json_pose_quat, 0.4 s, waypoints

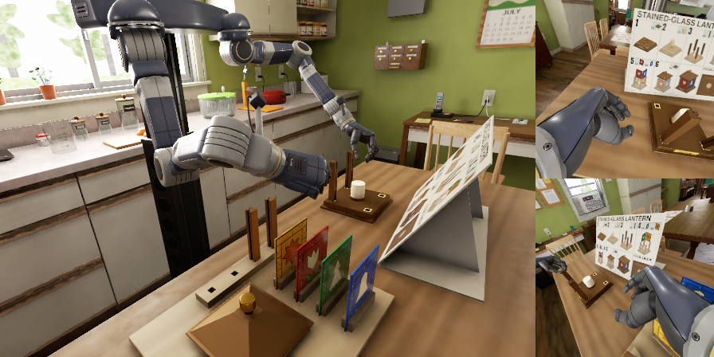R 535 -215 189, -21 72 -66, 96 28 0, 22, tips 15 21 124, 15 72 125, 7 43 74, -10 40 66, -21 39 59. L 551 244 98, 15 -66 -73, -98 -22 1, 16, tips 15 -31 124, 21 -62 126, 4 -62 125, -12 -63 122, -28 -65 109. Base. Camera 751 -760 439, -47 80 -39, 87 49 -5
{"right": {"position": [0.535, -0.215, 0.189], "rotation": [0.330, -0.547, -0.729, -0.244], "gripper": 0.022, "thumb": [0.015, 0.021, 0.124], "index": [0.015, 0.072, 0.125], "middle": [0.007, 0.043, 0.074], "ring": [-0.010, 0.040, 0.066], "little": [-0.021, 0.039, 0.059]}, "left": {"position": [0.551, 0.244, 0.098], "rotation": [0.230, 0.728, -0.580, 0.284], "gripper": 0.016, "thumb": [0.015, -0.031, 0.124], "index": [0.021, -0.062, 0.126], "middle": [0.004, -0.062, 0.125], "ring": [-0.012, -0.063, 0.122], "little": [-0.028, -0.065, 0.109]}, "base": [0.000, 0.000, 0.000]}

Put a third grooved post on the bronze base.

{"right": {"position": [0.460, -0.312, 0.188], "rotation": [0.291, -0.684, -0.565, -0.358], "middle": [0.006, 0.043, 0.074]}}
